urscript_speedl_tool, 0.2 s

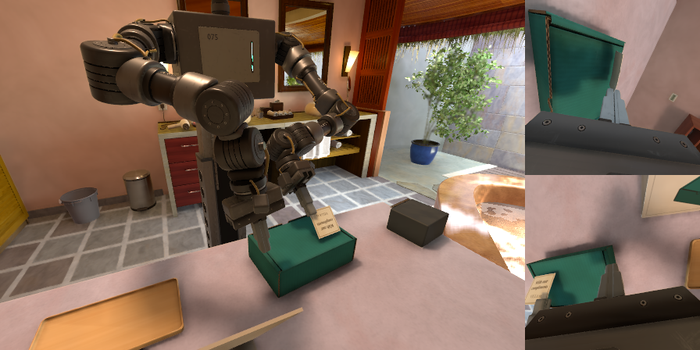R -1 325 393, 20 98 -7, -86 14 -49, 0. L 119 320 517, 34 64 -68, 34 -76 -55, 0. Base. Camera 455, 0 39 92, 100 1 0

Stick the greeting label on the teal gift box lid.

speedl(in_tool([0.000, 0.000, 0.000, 0.00, 0.00, 0.00]), a=5) # right
rq_move(255) # right
speedl(in_tool([-0.184, -0.014, 0.002, -0.03, 0.03, 0.10]), a=5) # left
rq_move(255) # left
set_base([0.000, 0.000, 0.00])
